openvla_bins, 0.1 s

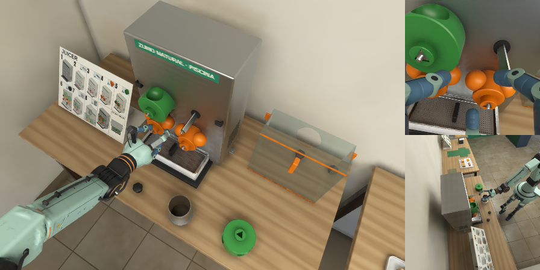R -148 -1 911, 45 -51 73, 78 63 -4, 58, tips 0 -37 146, 32 18 146, -32 19 147. Base. Camera 1095, 2 -53 -84

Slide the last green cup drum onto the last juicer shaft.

140 142 128 115 124 134 104 128 128 128 128 128 128 128 128 128 128 128 128
